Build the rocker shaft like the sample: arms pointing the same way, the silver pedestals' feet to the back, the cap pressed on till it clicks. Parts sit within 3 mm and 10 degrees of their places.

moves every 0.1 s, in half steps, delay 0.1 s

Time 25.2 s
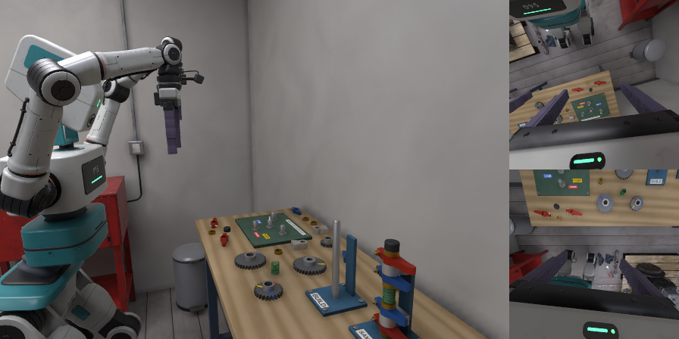C511 R439529487500600500515500401128e388482435 L424510559500600500484500599128e361479577

hold
R500494500 L500494500
R500480500e500482500 L500480500e502482499
R500464500e500464500 L500464500e500464500
R500456500e500456500 L500456500e500456500
R500458500e500458500 L500458500e500458500
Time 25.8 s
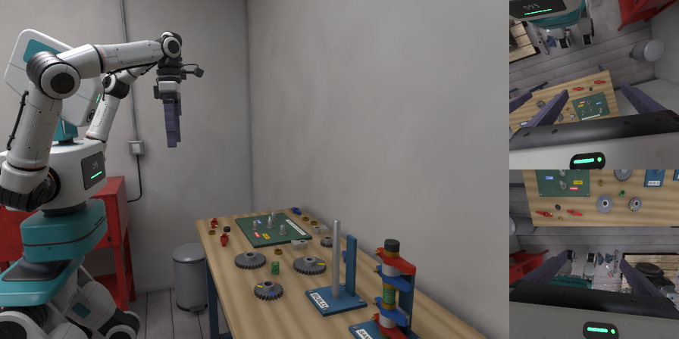C511 R439522486500600500516500401128e388476435 L424503559500600500484500599128e361473577

R500468500e500460497 L500468500e497460503
R500484500e500476497 L500484500e495476504
hold
hold
hold
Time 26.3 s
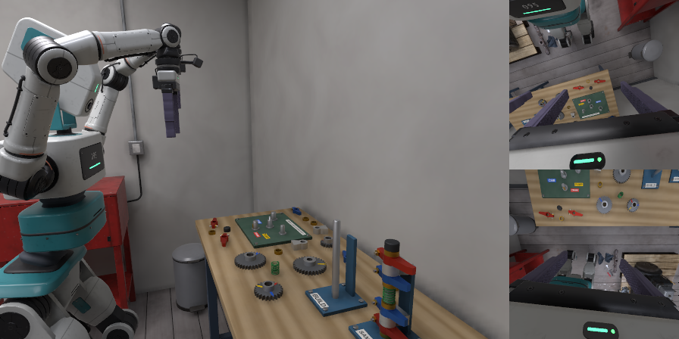C511 R439518486500600500515500401128e388471435 L424499559500600500484500599128e361467577

hold
hold
B505500499
B516500497
B530500494
B542500491
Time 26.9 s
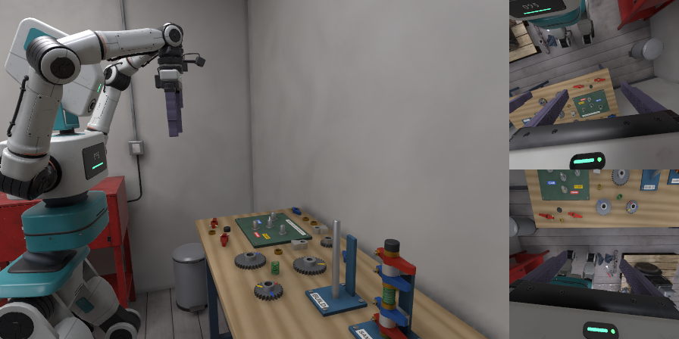C511 R445517487501600500515500401128e394471435 L430499559500600500485500599128e368467578

B551499489
B557499488
B561499488
B561500488
B558500488
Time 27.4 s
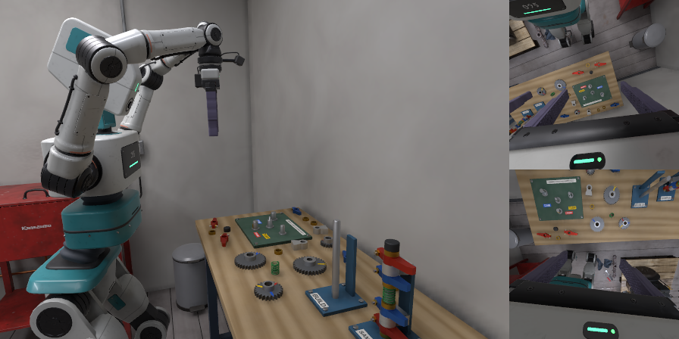C511 R476518486500600500510500401128e422471437 L465499559500600500490500599128e402467580

B552499489
B544499491
B534500493
B521500495
B508500498
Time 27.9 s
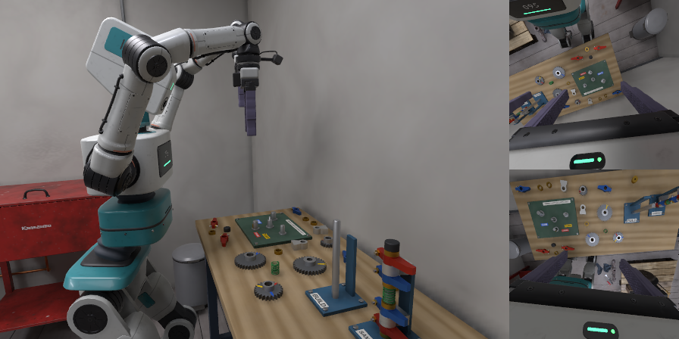C511 R498518484500600500507500400128e442471437 L489499558499600500493500600128e427468581

hold
hold
hold
hold
hold
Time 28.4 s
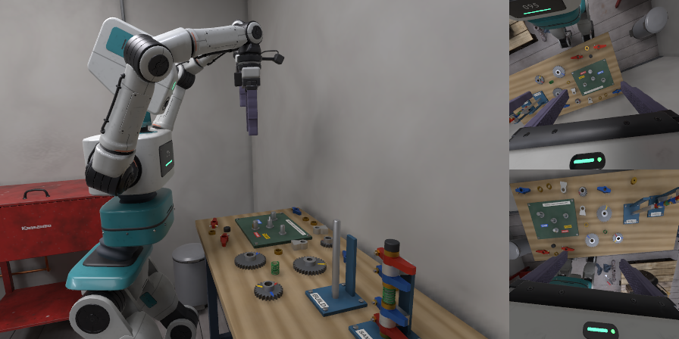C511 R497518484500600500507500400128e442471437 L488499558500600500493500600128e427468581

hold
R492514512500502500460e504504492 L500514503500500500482
R484534524501504502460e512510483 L499534508500500497500e492504540
R469560544504514502460e521518472 L500562516501500492500e485512575
R457580564510526502500e526522468 L501586520500500487500e481524599
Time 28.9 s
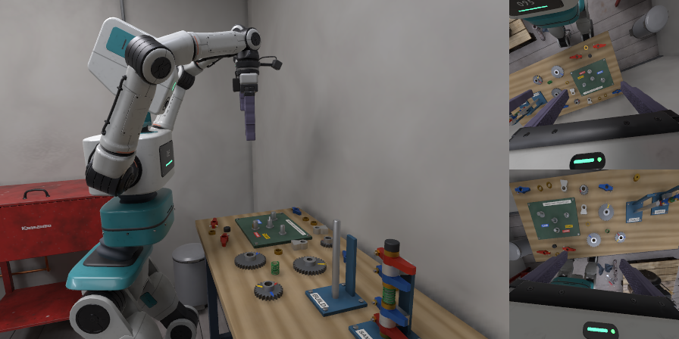C511 R493525489500600501502501400123e445473434 L488507559503600501493500600116e425469590

R450590575515542506460e525522471 L499600521500500482500e485540611
R447594578519554507460e514514483 L499608524502500480500e496556615
R446596579522558511463e503502497 L499610524502500480500e507570606
R447596580521560513500e499496511 L498606523500500482500e513578593
R449596579521562516500e501494523 L498592520500500487500e507562567
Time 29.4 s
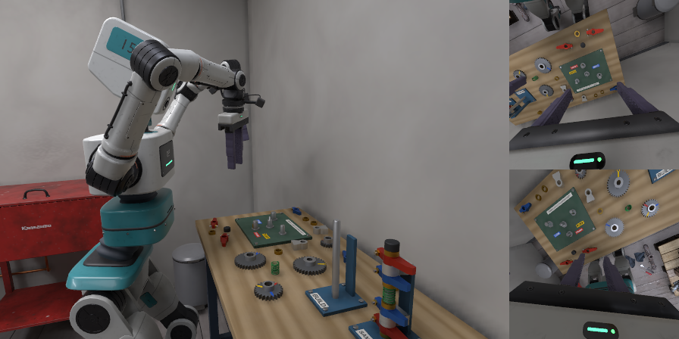C511 R479551511497598518455515412046e448475432 L488536566521598502492500600110e425485619

R449594579520560517500e503494534 L498576517499500493500e498540541
R447594578519558520500e507496546 L498552510
R447596578519558523500e512498558 L497532505
R449596579519558526500e516504570 L498514504
R450596578519558526500e521512581
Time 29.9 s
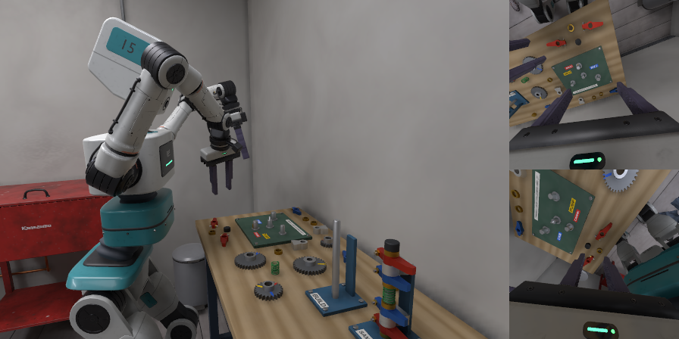C511 R465577532493593537413513453046e450475447 L488548568524597501492500600110e424491625

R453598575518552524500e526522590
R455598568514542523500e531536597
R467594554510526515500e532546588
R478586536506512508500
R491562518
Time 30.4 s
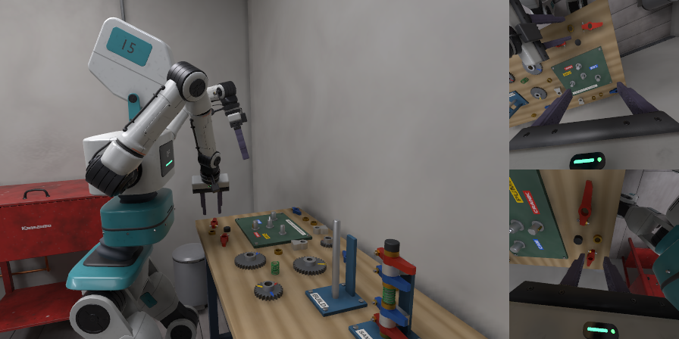C511 R454603548492587549401500484046e458484470 L488548568524597501492500600110e424491625

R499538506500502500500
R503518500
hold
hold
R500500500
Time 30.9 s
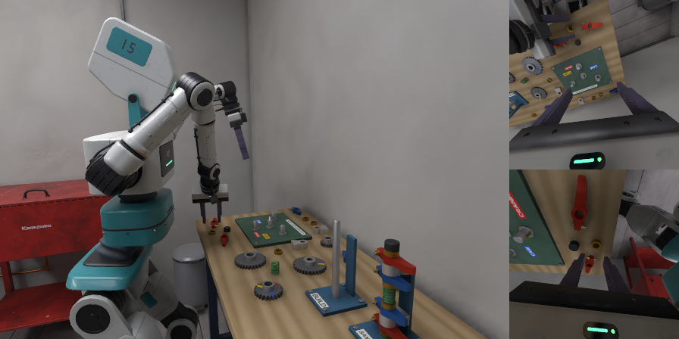C511 R454608549492587549401500485046e460488474 L488548568524597501492500600110e424491625

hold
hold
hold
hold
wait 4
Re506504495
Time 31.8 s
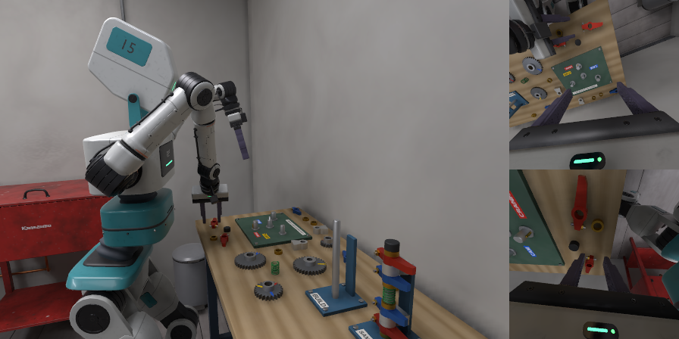C511 R454608549492587549401500484046e460487474 L488548568524597501492500600110e424491625

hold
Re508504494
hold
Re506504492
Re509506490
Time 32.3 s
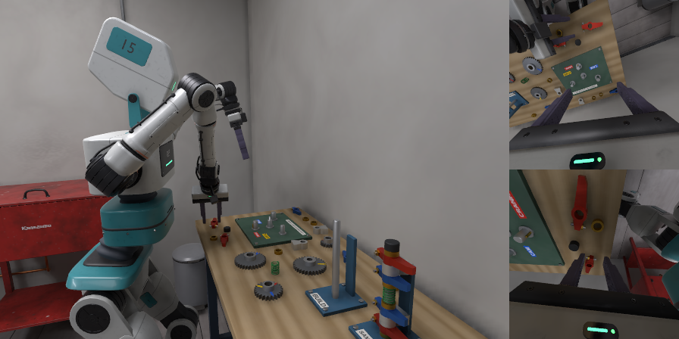C511 R454608549492587549401500484046e461489472 L488548568524597501492500600110e424491625

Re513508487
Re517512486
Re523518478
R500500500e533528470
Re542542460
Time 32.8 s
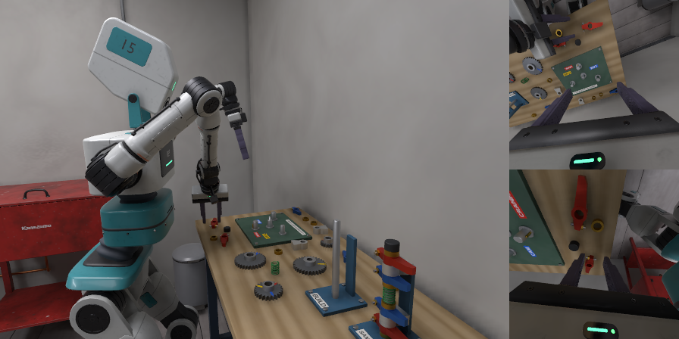C511 R454608549492587549401500485046e467493467 L488548568524597501492500600110e424491625

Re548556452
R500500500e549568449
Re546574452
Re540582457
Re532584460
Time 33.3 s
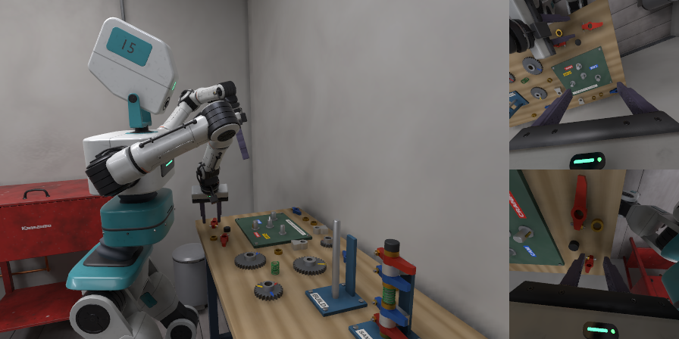C511 R453608549492587549401500485046e480512454 L488548568524597501492500600110e424491625

R502504496e521568469
R501510492e512540477
R500526490e507524489
R499544493e505526503
R499546498e505526509
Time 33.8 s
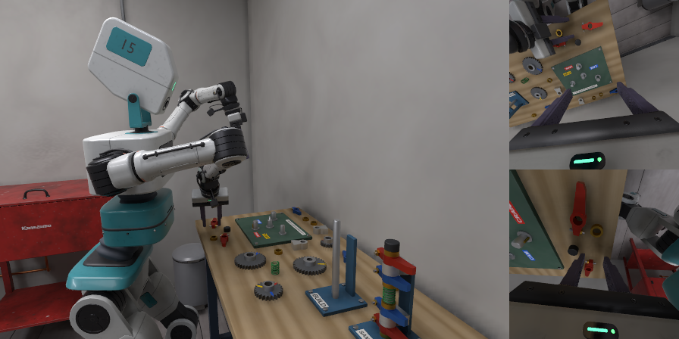C511 R454614547492587549401500485046e483525450 L488548568524597501492500600110e424491625

R499536498
R499522498500500500460
R500508500502500499460
R500502500500500500460
hold
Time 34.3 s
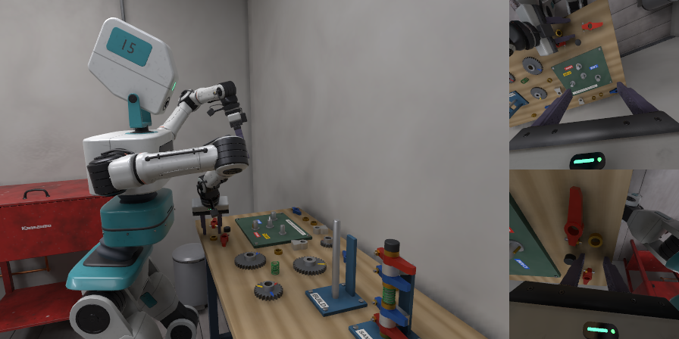C511 R454619547492587549401500484040e484528451 L488548568524597501492500600110e424491625

R500498500500500500460
hold
hold
hold
R500490500
R500474500
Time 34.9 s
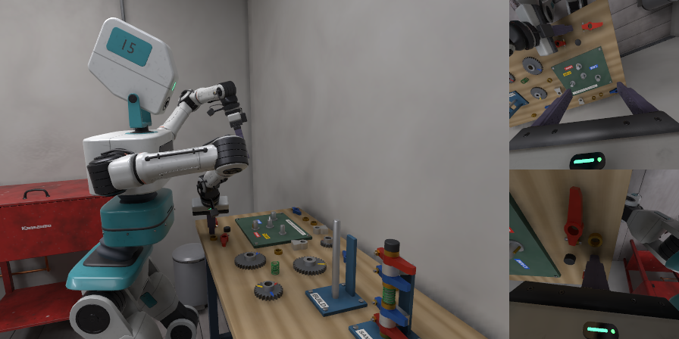C511 R454619547492587549401500485000e484528450 L488548568524597501492500600110e424491625

R513454487
R533436462500502500500
R551428439500504500500
R564430426500504500500
R568434423500506500500
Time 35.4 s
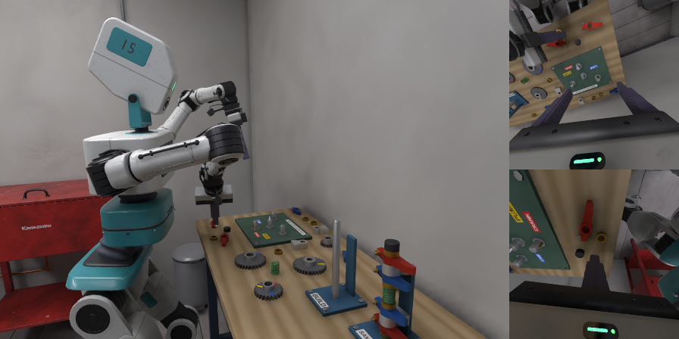C511 R462603537494587550401500487000e479518432 L488548568524597501492500600110e424491625

R570436418498508501500e460484395
R572436417498510501500e455490402
R573438416500512500500e453498415
R574438417499512498500
R573438416497510500500
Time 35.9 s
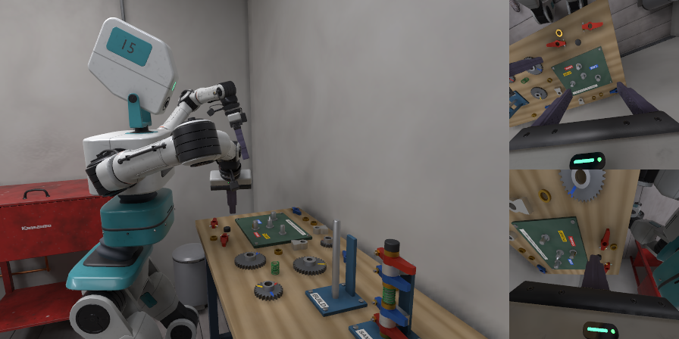C511 R481585515498586551400500496000e467516406 L488548568524597501492501600110e424491625

R573438416498510501500 L500500500
R573440416498510501500
R575444415499512498500
R577446415499512498500e474498475
R579454411498512501500e482496484
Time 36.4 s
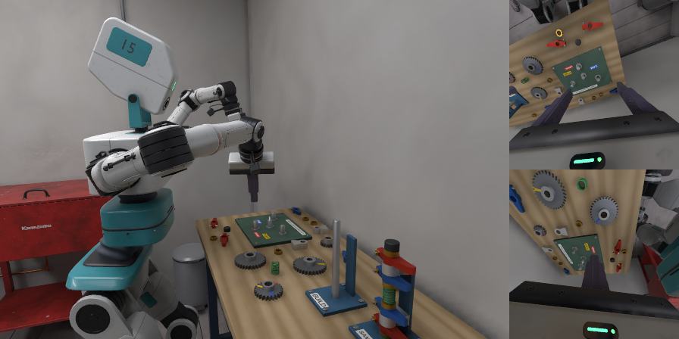C511 R501569491503586550400500506000e457517394 L488548568524597501492500600110e424491625

R581462409498510501500e490500491
R581468407499510498500e493498495
R581474407499512498500
R583482405499512498500
R583490405497510500500
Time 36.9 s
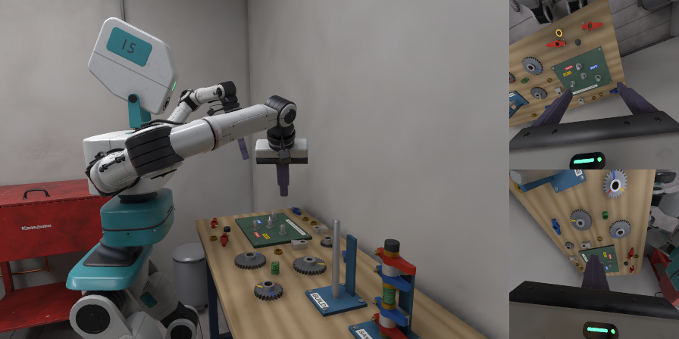C511 R523559466508586550401500516000e456518393 L488548568524597501492500600110e424491625

R584496404497510500500
R584500404499508498500
R576506413
R565514428
R546520452497502500500
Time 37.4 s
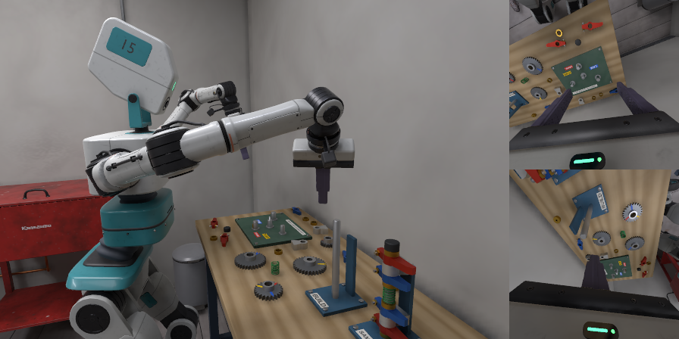C511 R544558440511586550402500521000e466519403 L488548568524597502492500600110e424491625

R522524479
R507520496
hold
hold
R500502500
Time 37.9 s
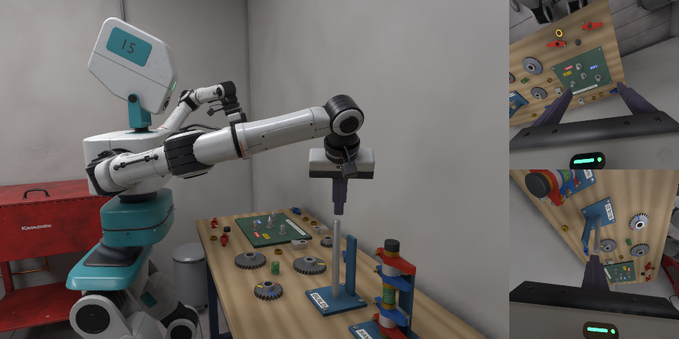C511 R549562436511587549402500522000e468520406 L488548568524597501492500600110e424491625

hold
hold
hold
R487498513500500500540
R473498530500498500540
R451494554499494498540e464490460
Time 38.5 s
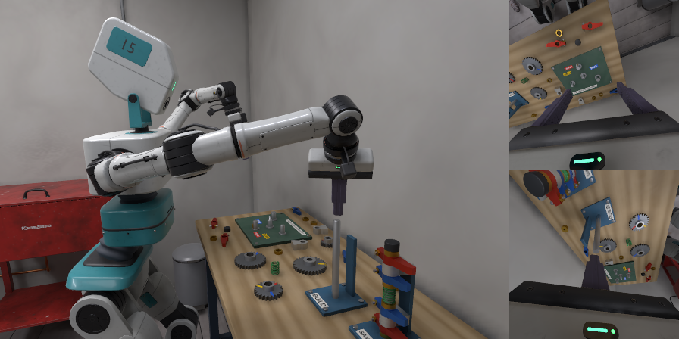C511 R547562438511587548402500522000e465520402 L488548568524597501492500600110e424491625

R430492576496488498540e462486461
R417492587494476499500e472486476
R413494593492468499500
R412494594490462500500
R410492593492458499500
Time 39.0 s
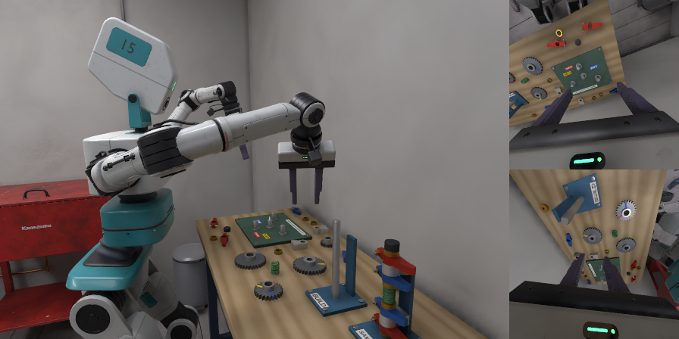C511 R527561460503590544400503503046e459516397 L488548568524597501492500600110e424491625

R409494591493456501500
R412496591494456502500
R412504591495456504500e526484538
R412512591497456503500e527484542
R412522588500456503500e530492545
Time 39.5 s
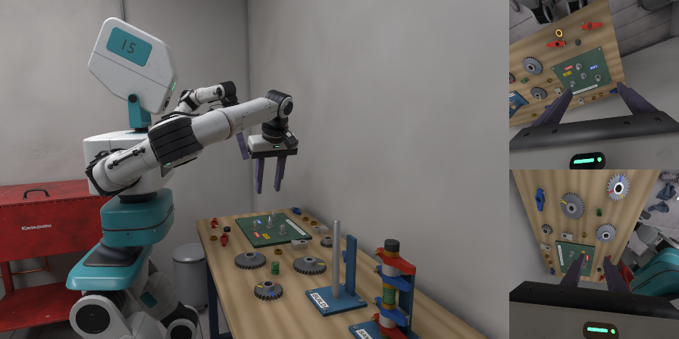C511 R502561485486592536407501462046e465512405 L488548568524597502492500600110e424491625

R414534587501456504500
R417544585502456506500
R420552582504456507500
R423562577504456507500
R428570576506458508500e538532570
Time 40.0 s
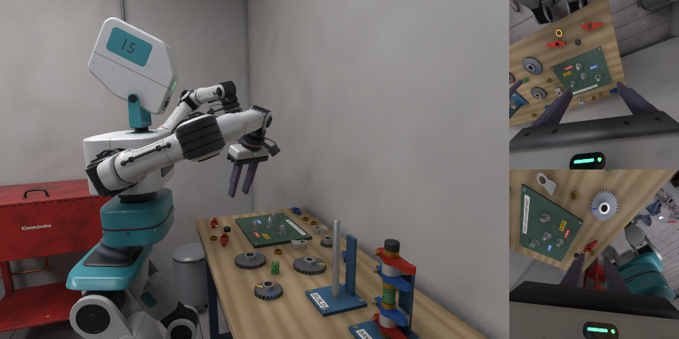C511 R479572508469591526432497427046e476516422 L488548568524597502492500600110e424491625

R429574572508460506500
R431574570508464506500
R433578569508470506500
R438580567507478505500
R454578548505488503500
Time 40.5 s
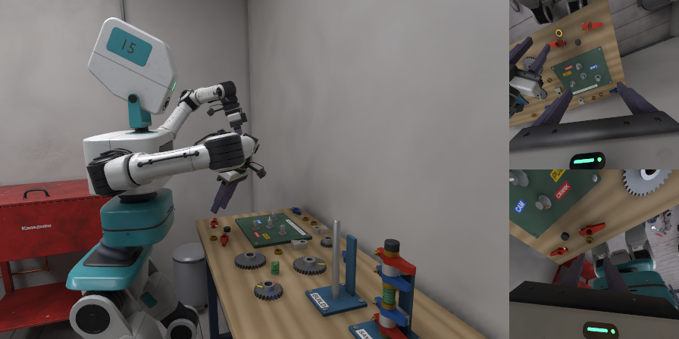C511 R460593528455587518460499408046e483529443 L488548568524597502492500600110e424491625

R473572530e505534535
R489552515
R498532504500500500500
R500514500
hold
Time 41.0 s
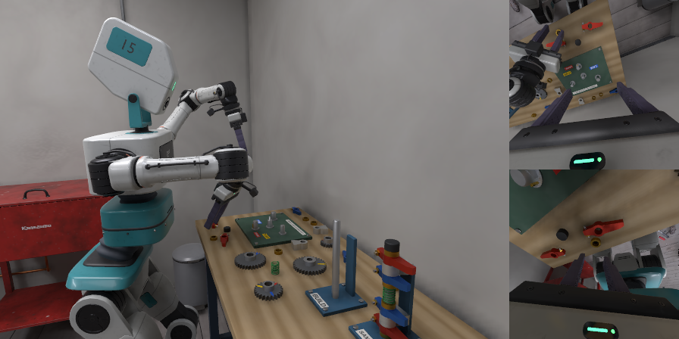C511 R455608534453586518464500407046e484535448 L488548568524597501492500600110e424491625

hold
R502500499
hold
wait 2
R500512500
R500524500
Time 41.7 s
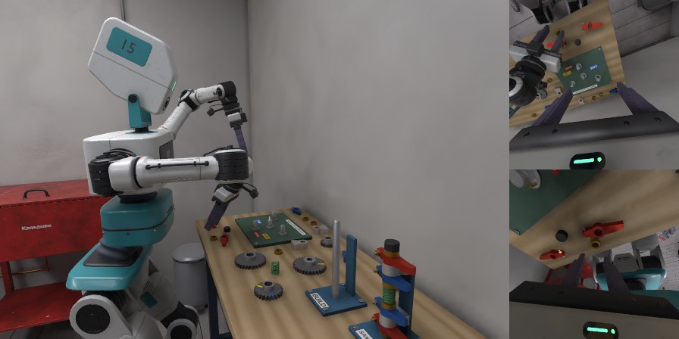C511 R455608534453587518464500407046e484536448 L488548568524597501492500600110e424491625

R503538500
R503546500
R502540499
R502526499502500499460
R500512500502500499460
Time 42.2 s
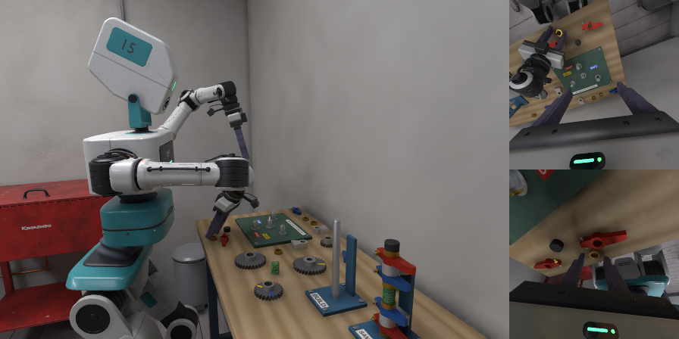C511 R455618534453586518464500407046e484541449 L488548568524597501492500600110e424491625

R500504500500500500460
hold
hold
R500498500500500500473
R500496500
